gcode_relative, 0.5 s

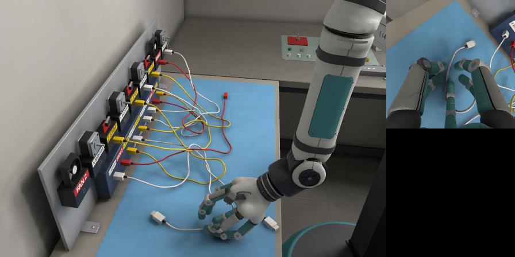R 613 174 32, 72 -13 -68, -37 -90 -22, 34, tips 0 -25 147, 24 -7 147, 15 20 146, -15 21 146, -24 -8 147. Camera 723 708 688, -10 -80 -59, -99 14 -1

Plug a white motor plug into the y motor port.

G91 G1 X1.5 Y-0.2 Z13.7 A0.2 B0.0 C-0.2 S34.2
